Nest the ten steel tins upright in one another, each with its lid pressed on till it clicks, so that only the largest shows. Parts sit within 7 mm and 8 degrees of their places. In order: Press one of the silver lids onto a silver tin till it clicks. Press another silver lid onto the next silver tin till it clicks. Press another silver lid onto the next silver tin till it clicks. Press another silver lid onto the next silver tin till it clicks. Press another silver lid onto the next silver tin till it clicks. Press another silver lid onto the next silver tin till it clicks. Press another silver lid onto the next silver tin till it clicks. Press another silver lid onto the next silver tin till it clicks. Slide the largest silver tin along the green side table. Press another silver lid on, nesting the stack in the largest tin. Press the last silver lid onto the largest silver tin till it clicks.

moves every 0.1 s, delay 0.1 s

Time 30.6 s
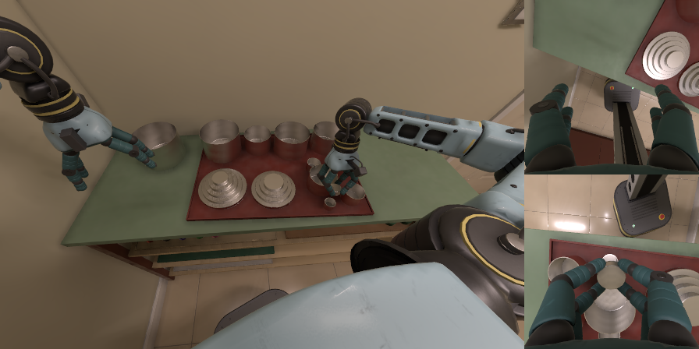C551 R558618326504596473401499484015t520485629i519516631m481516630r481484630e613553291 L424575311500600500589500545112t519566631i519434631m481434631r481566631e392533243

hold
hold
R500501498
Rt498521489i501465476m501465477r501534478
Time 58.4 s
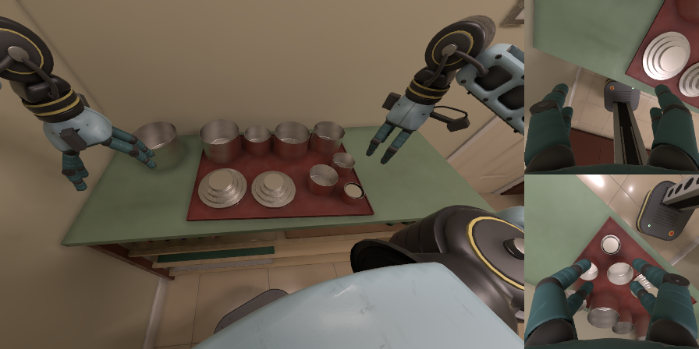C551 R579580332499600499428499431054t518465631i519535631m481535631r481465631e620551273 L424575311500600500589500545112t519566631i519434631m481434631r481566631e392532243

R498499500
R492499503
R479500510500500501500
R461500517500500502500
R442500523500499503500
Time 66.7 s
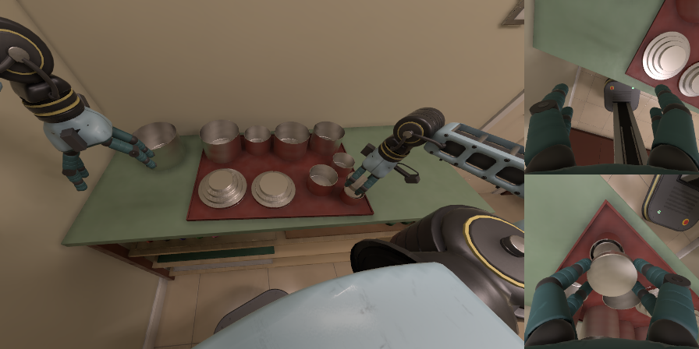C551 R578615332489599511428499431054t520467630i519536631m481536631r481465631e621554260 L424575311500600500589500545112t519566631i519434631m481434631r481566631e392532243

hold
hold
Ri501457484m501458484r501541484
Ri501457484m501458484r501541484
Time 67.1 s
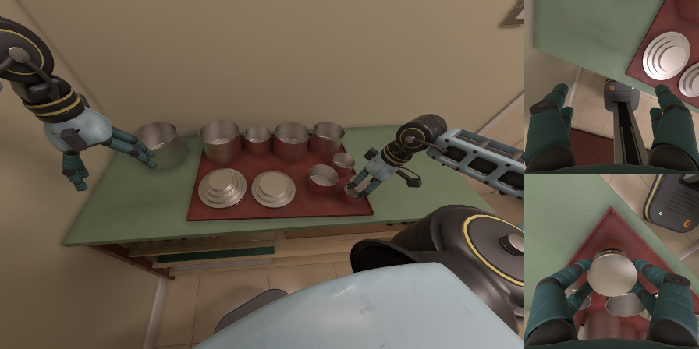C551 R580618331489599511428500431054t520467630i519537631m481536631r481465631e621553258 L424575311500600500589500545112t519566631i519434631m481434631r481566631e392532243

Ri501458484m501458484r501541484
R499501499i501458484m501458484r501541484
R499507500i501458484m501458484r501541484
R499513500501500499500i501458484m501458484r501541484
R499517500i501458484m501458484r501541484
R499516500i502457484m502458484r502541484
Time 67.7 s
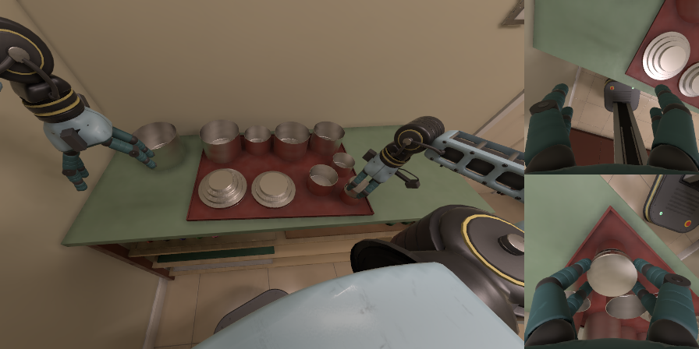C551 R580620331490599511428500431054t520467630i519537631m481536631r481465631e621553259 L424575311500600500589500545112t519566631i519434631m481434631r481566631e392532243

R499512499i502457484m502458484r502541484
R499508499i502458484m502458484r502541484
R498504499i502458484m502458484r502541484
R498502501i502458484m502458484r502541484
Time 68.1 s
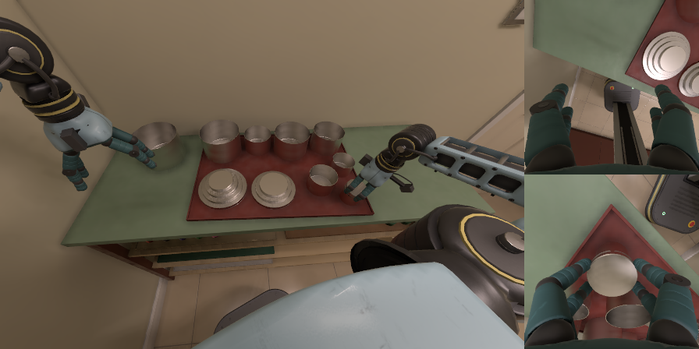C551 R580625332490599511428501431054t520467630i519537631m481536631r481465631e621553260 L424575311500600500589500545112t519566631i519434631m481434631r481566631e392532243

R497500502i502458484m502458484r502541484
R496499503i502458484m502458484r502541484
R496500503497500497500i502458484m502458484r502541484
R496501503494500494500i502457484m502458484r502541484
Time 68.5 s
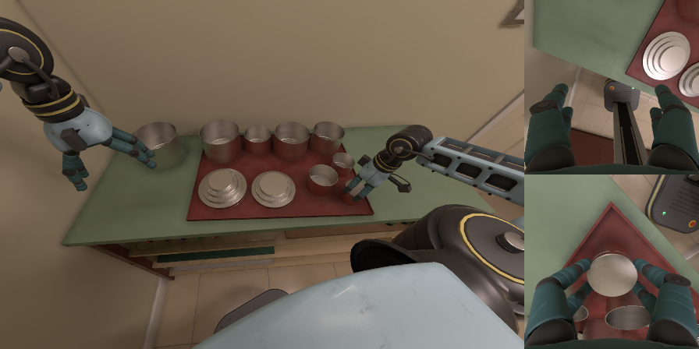C551 R579625333490599511428501431054t520467630i519537631m481536631r481465631e621553262 L424575311500600500589500545112t519566631i519434631m481434631r481566631e392532243

R496502502492500492500i502457484m502458484r502541484
R496503502491501492500i502458484m502458484r502541484
R497503501494500494500i502458484m502458484r502541484
R499503500i502458484m502458484r502541484
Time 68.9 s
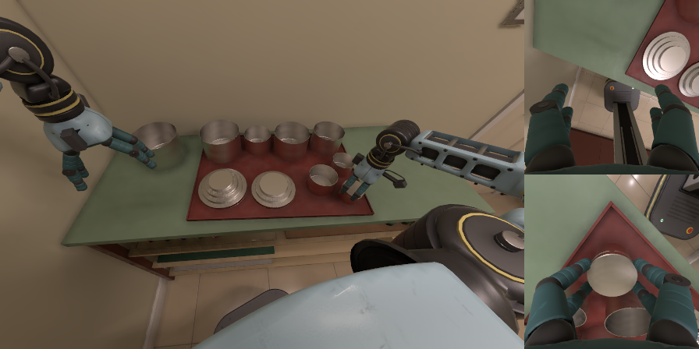C551 R578626333498600502428500431054t520467630i519537631m481536631r481465631e620552271 L424575311500600500589500545112t519566631i519434631m481434631r481566631e392532243

R500502499499500498500i502457484m502458484r502541484
Ri502458484m502458484r502541484
Ri502458484m502458484r502541484
Ri502458484m502458484r502541484
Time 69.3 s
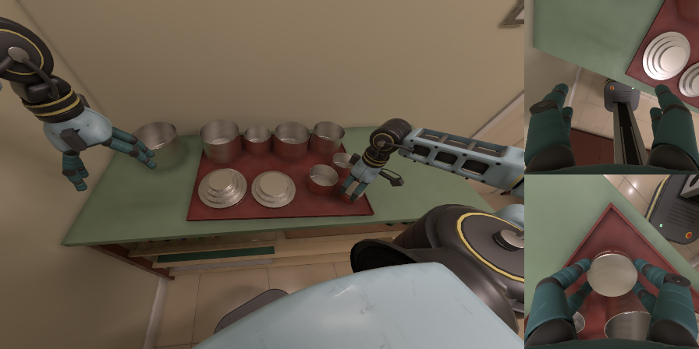C551 R578627334500600500428501431054t520467630i519537631m481536631r481465631e620552272 L424575311500600500589500545112t519566631i519434631m481434631r481566631e392532243

Ri502458484m502458484r502541484
Ri502458484m502458484r502541484
R499502499i502458484m502458484r502541484
R499507498i502458484m502458484r502541484
R499510498i503458484m503458484r503541484e498503503
R500511498i503458484m503458484r503541484e499504503
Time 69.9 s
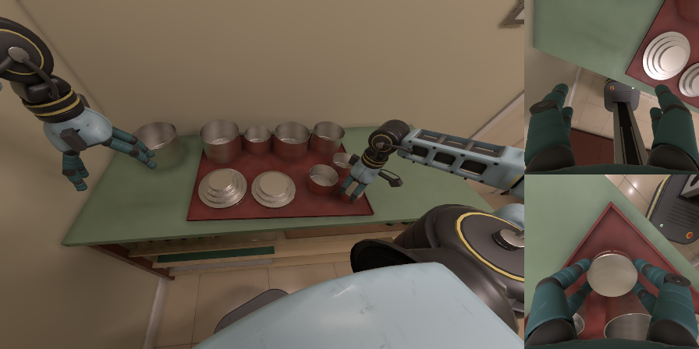C551 R578628334500600501428501431054t520466630i519536631m481536631r481465631e620552272 L424575311500600500589500545112t519566631i519434631m481434631r481566631e392532243

R500513499i503458484m503458484r503541484
R501514499
hold
R501513499
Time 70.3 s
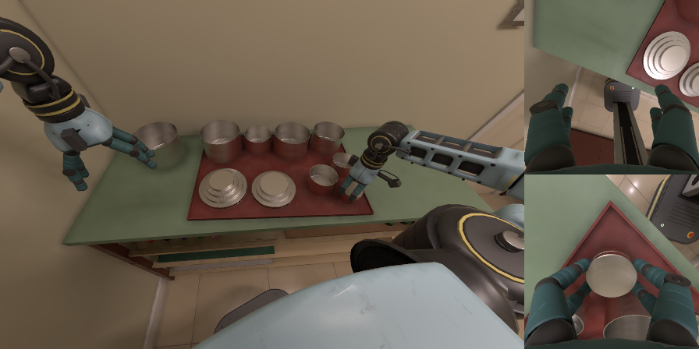C551 R578629335501600501428501431054t520466630i519535630m481535631r481464631e620553274 L424575312500600500589500545112t519566631i519434631m481434631r481566631e393533244

R501510499
R501506499
R501502499
R501499499
R501496499
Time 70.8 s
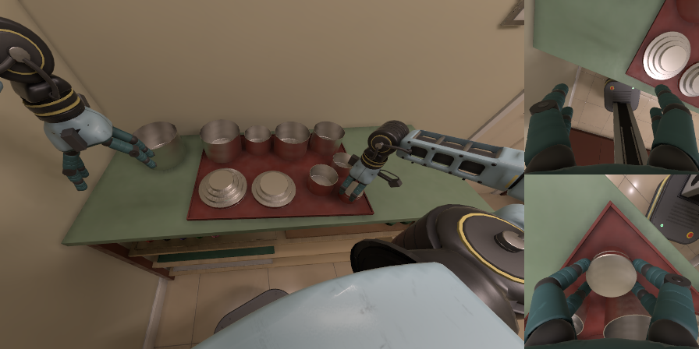C551 R578628334500600501428501431054t520465630i519535630m481535631r481464631e620553273 L424575312500600500589500545112t519566631i519434631m481434631r481566631e392532243

R501493499
R500486499 L500499498
R499476498
R499465498
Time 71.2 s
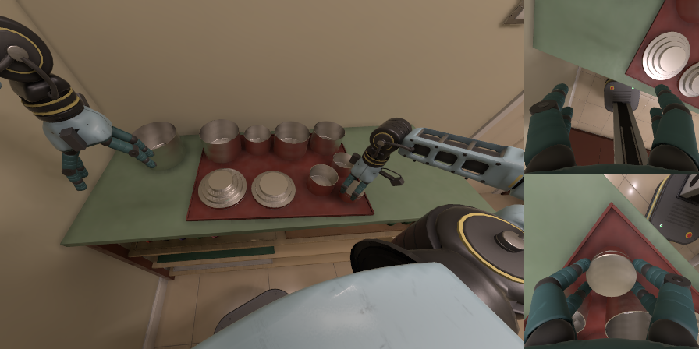C551 R578626334500600500428501431054t520465630i519535630m481535631r481464631e620553271 L424575311500600500589500545112t519566631i519434631m481434631r481566631e392532243

R499454498
R500447504500499500500e500502500
R500444514499497500500e498502513
R500452529499495500500e494502528
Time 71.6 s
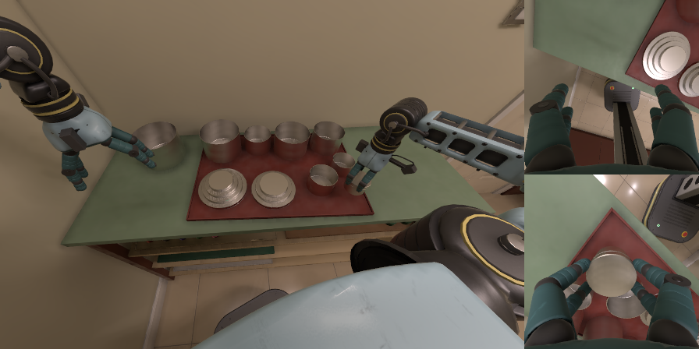C551 R578609335500600501428501430054t520465630i519535630m481535631r481464631e620553271 L424575311500600500589500545112t519566631i519434631m481434631r481566631e392532243

R500465544499492500500
R500482555500490500500
R500497561500489500500
R500509557500489500500
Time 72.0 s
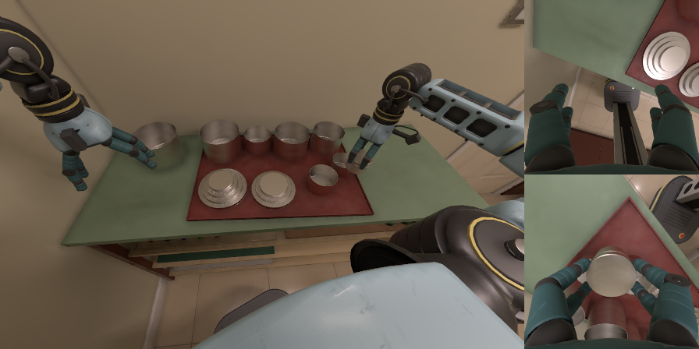C551 R579602351500600499435499424054t520465630i519535630m481535631r481464631e616552284 L424575311500600500589500545112t519566631i519434631m481434631r481566631e392532243

R499517548501491499500
R499520534501493499500
R500519521
R500515510
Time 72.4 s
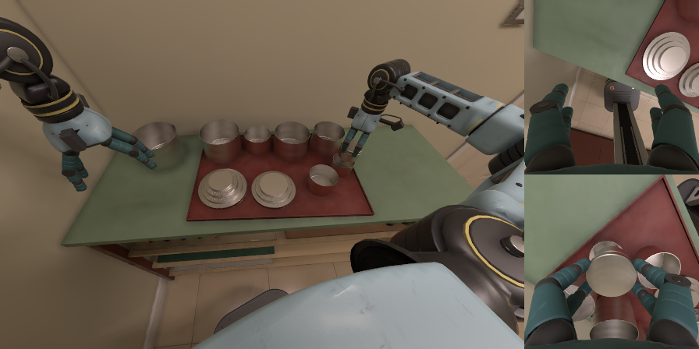C551 R578607364500600498442499418054t520465630i519535630m481535631r481464631e611552295 L424575311500600500589500545112t519566631i519434631m481434631r481566631e392532242

hold
R500504500
hold
hold
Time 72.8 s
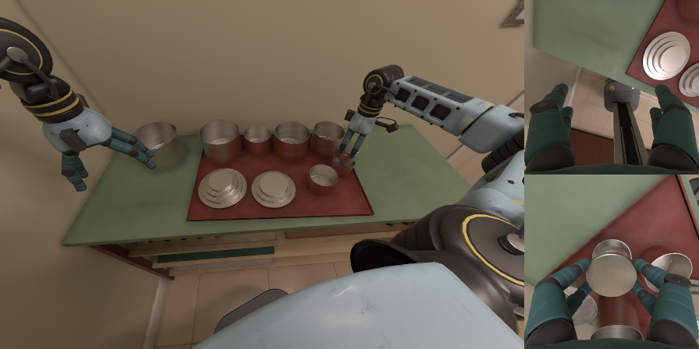C551 R579610365501600499443500418054t520465630i519535630m481535631r481464631e610552295 L424575311500600500589500545112t519566631i519434631m481434631r481566631e392532242

hold
R499503499501500500500
R498507499
R499515498
R499521498
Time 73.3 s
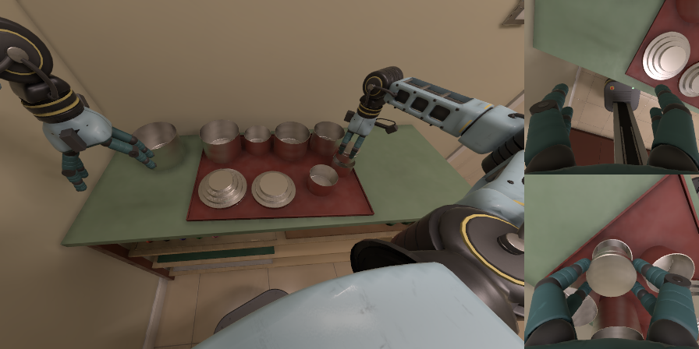C551 R579611365501600500443500418054t520465630i519535630m481535631r481464631e610552295 L424575311500600500589500545112t519566631i519434631m481434631r481566631e392532242

R499525498
R500526499
R500521499
R500515499
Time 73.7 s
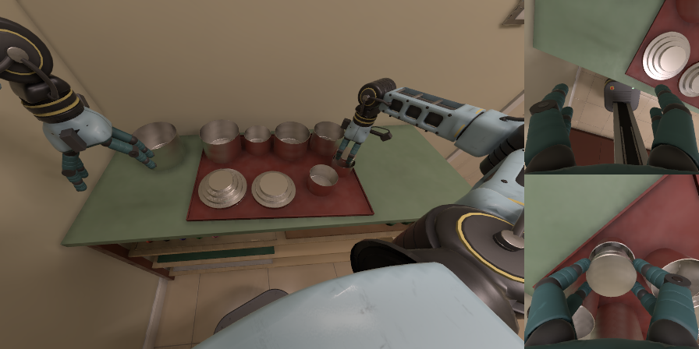C551 R578620365501600500443500418054t520465630i519535630m481535631r481464631e610553296 L424575311500600500589500545112t519566631i519434631m481434631r481566631e392532242

R500508498
hold
hold
hold
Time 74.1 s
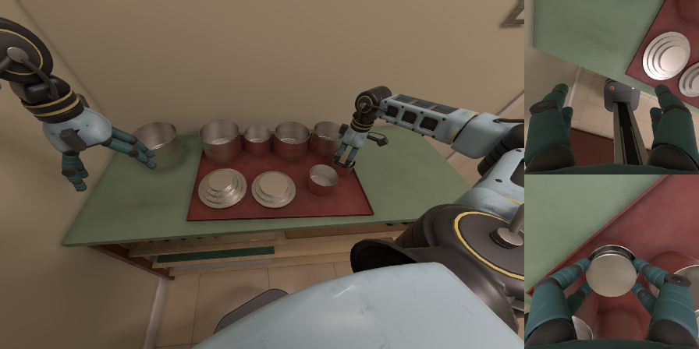C551 R579623365501600500443500418054t520465630i519535630m481535631r481464631e610553296 L424575311500600500589500545112t519566631i519434631m481434631r481566631e392532242

Rt499521495i500468491m500468491r500533491
Rt500507499i500489499m500489499r500512499
Rt500499500i500501500m500501500r500499500
Rt500497500i500503500m500503500r500497500
Rt500495500i500504500m500504500r500495500
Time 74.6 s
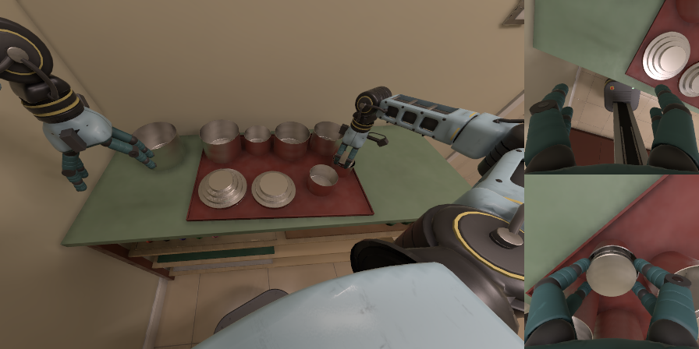C551 R579623365500600500443500418058t520464630i519538631m481537631r481462631e610553296 L424575311500600500589500545112t519566631i519434631m481434631r481566631e392532242

Rt499492500i500507500m500507500r500492500
Ri500505500r500495500
Rt499497501m500504500
hold
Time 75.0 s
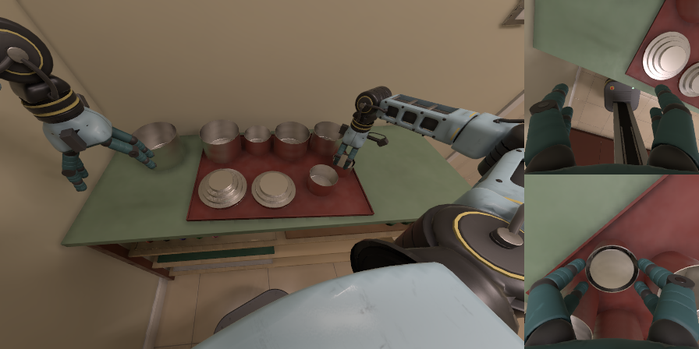C551 R579623365501600500443500418071t519456631i519543631m481543631r481456631e610553296 L424575311500600500589500545112t519566631i519434631m481434631r481566631e392532242

hold
hold
R499489499t500490500i500510500m500510500r500490500
R498479498
R489467497
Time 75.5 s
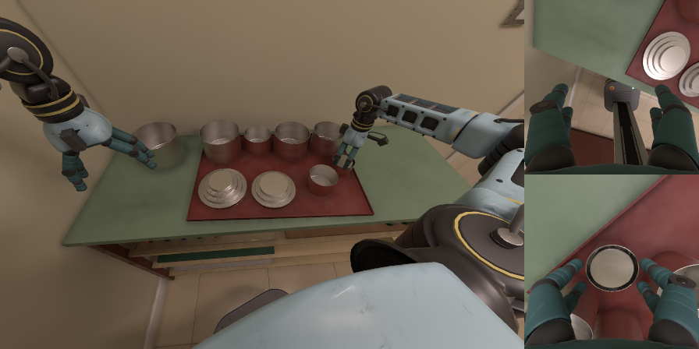C551 R578620365500600500443500418085t519449631i519550631m481550631r481450631e610553296 L424575311500600500589500545112t519566631i519434631m481434631r481566631e392532242

R478461494500499500500i500504500
R461462491
R448468488500498500500
R438476486
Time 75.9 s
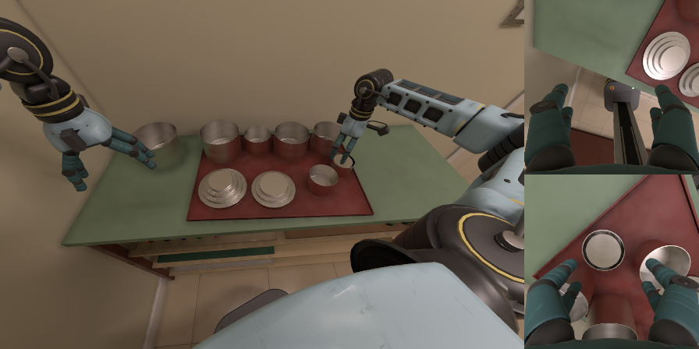C551 R568609363501600500443501418091t519446631i519554631m481553631r481446631e609552298 L424575311500600500589500545112t519566631i519434631m481434631r481566631e392532243

R433481485500498501500
R431486484e477496527 Le501499501
R430490484499498501500e473495529
R430493484
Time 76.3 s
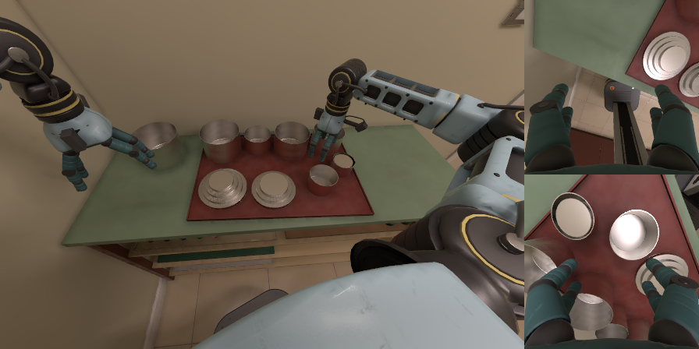C551 R547604359500600500445500417091t519446631i519554631m481553631r481446631e602551306 L424575311500600500589500545112t519566631i519434631m481434631r481566631e392532242

R430495484500498500500
R430498484500498500500
R429499484
R429501484500498501500
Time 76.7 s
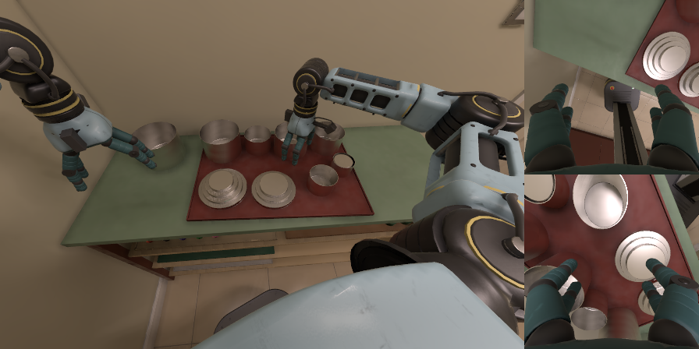C551 R525603354501600500447501415091t519446631i519554631m481553631r481446631e590551316 L424575311500600500589500545112t519566631i519434631m481434631r481566631e392532242

R429503484500498501500e449497526
R430504484500498501500
R430506484500498501500
R431507484500498501500
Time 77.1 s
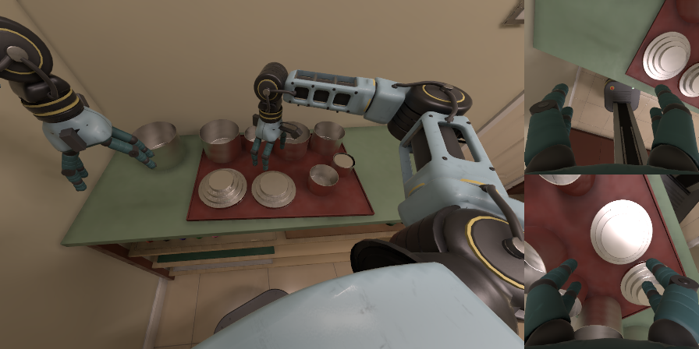C551 R502604350501600500448500414091t519446631i519554631m481553631r481446631e574550324 L424575311500600500589500545112t519566631i519434631m481434631r481566631e392532242

R431510484500498501500
R431513484
R433517485501498501500
R442520487
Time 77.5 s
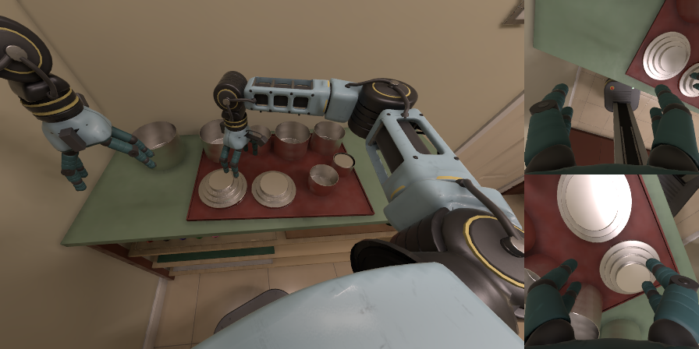C551 R480608345501600499450500413091t519446631i519554631m481553631r481446631e554551327 L424575311500600500589500545112t519566631i519434631m481434631r481566631e393532242

R453521489
R468520492
R481517495500499501500
R492512498
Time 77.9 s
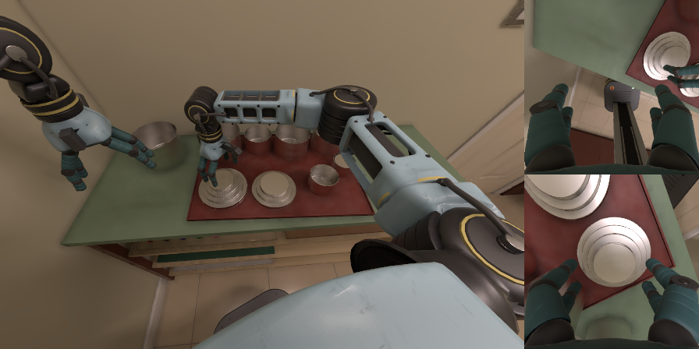C551 R468614342501600500451500413091t519446631i519554631m481553631r481446631e542554326 L424575311500600500589500545112t519566631i519434631m481434631r481566631e393532242

R497506499
hold
hold
hold
R502508499
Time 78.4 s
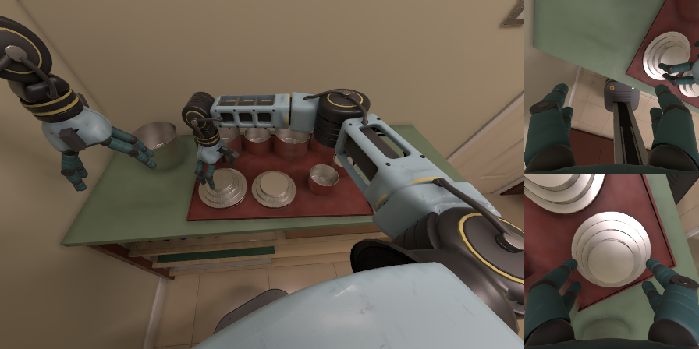C551 R466616342500600500452500413091t519446631i519554631m481553631r481446631e541555326 L424575311500600500589500545112t519566631i519434631m481434631r481566631e393532242

R502517499
R502524499
R502524499
R502520499
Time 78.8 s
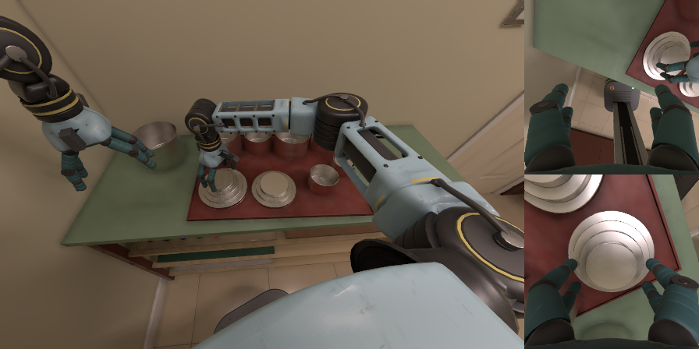C551 R467622342500600500451500413091t519446631i519554631m481553631r481446631e541558326 L424575311500600500589500545112t519566631i519434631m481434631r481566631e393532242

R501514499
R501509499
hold
hold
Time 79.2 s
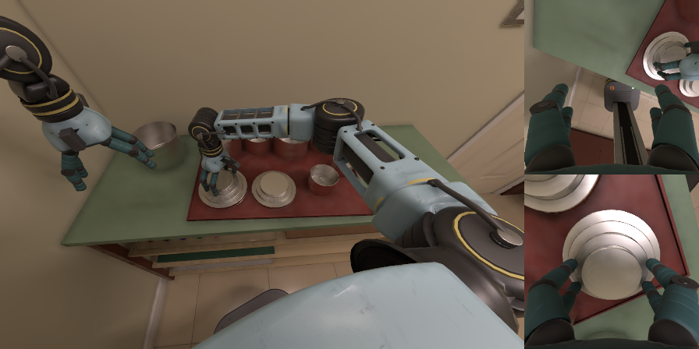C551 R467626342500600500452500413091t519446631i519554631m481553631r481446631e541560326 L424575311500600500589500545112t519566631i519434631m481434631r481566631e393532242

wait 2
Rt500511500i500488500m500488500r500511500
Ri500487500
Rt500511500i500488500m500489500r500511500
Rt500499500i500496500m500501500r500511500
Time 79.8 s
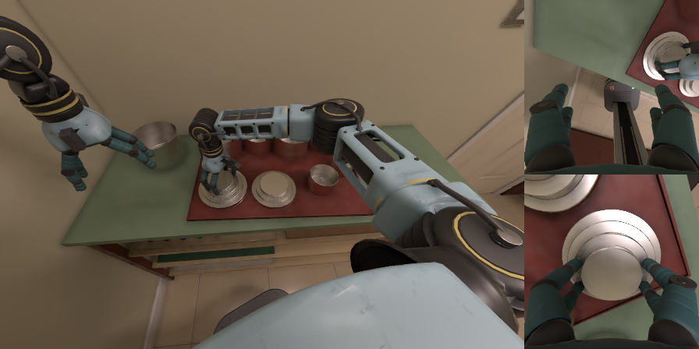C551 R467626342500600500452500413074t519455631i519545631m481545631r481454631e541560326 L424575311500600500589500545112t519566631i519434631m481434631r481566631e393532242

Rt500510500i500484500m500484500r500515500
Rt500522498i500467495m500466495r500531496
Rt500531494i500453488m500453488r500544489
Ri500455488
R501497499
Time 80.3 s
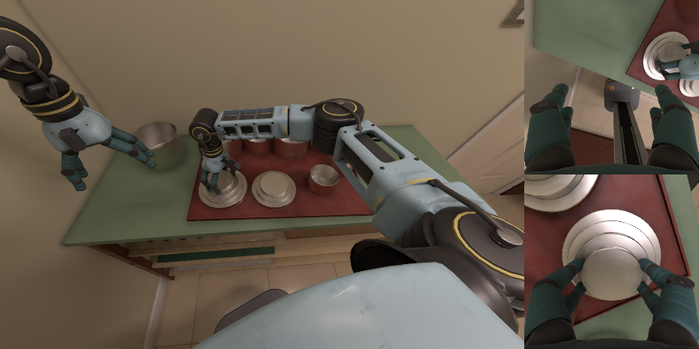C551 R467626342500600500452500413070t519458631i519543631m481544632r481457631e541560326 L424575311500600500589500545112t519566631i519434631m481434631r481566631e393532242

R503495500t499528495
R509490501
R518486503
R530483505500500499500
